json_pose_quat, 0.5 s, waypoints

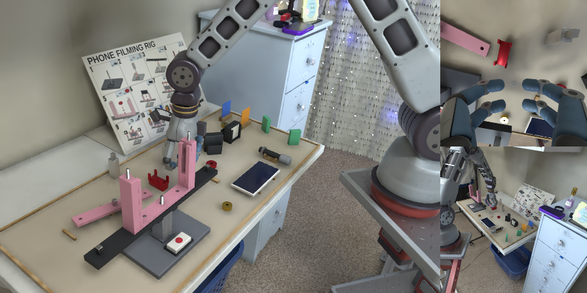R 775 -222 900, 0 0 -100, -58 -81 0, 25, tips 19 -21 131, 18 21 131, -18 21 131, -18 -21 131. Base. Camera 940 519 1429, -28 -80 -52, -96 28 7
{"arm": {"position": [0.775, -0.222, 0.900], "rotation": [0.000, 0.952, -0.306, 0.002], "gripper": 0.025, "thumb": [0.019, -0.021, 0.131], "index": [0.018, 0.021, 0.131], "middle": [-0.018, 0.021, 0.131], "ring": [-0.018, -0.021, 0.131]}, "base": [0.000, 0.000, 0.000]}

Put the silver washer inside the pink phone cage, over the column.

{"arm": {"position": [0.775, -0.223, 0.824], "rotation": [-0.002, 0.948, -0.319, -0.002], "thumb": [0.019, -0.020, 0.131], "index": [0.018, 0.020, 0.131], "ring": [-0.018, -0.020, 0.131]}}
